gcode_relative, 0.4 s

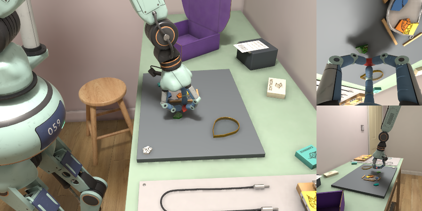R 450 125 50, 23 6 -97, 82 53 23, 17, tips 0 -17 132, 14 8 133, -15 8 133. Base. Camera 559 -568 570, -22 78 -59, 97 23 -6

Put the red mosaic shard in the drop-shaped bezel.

G91 G1 X-28.4 Y49.4 Z0.3 A5.6 B7.4 C-35.2 S2.0
